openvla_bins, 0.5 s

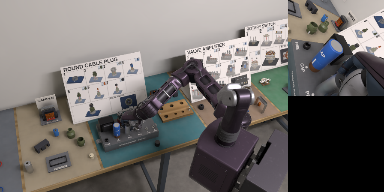R -81 152 1399, -7 71 70, -88 -37 29, 16, tips 12 18 104, 14 54 105, 5 39 51, -9 36 47, -19 35 42. Base. Camera 1162, 4 -72 -69

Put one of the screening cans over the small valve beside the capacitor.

127 115 117 128 128 128 2 128 128 128 128 128 128 128 128 128 128 128 128 128 128 128 128 128 128
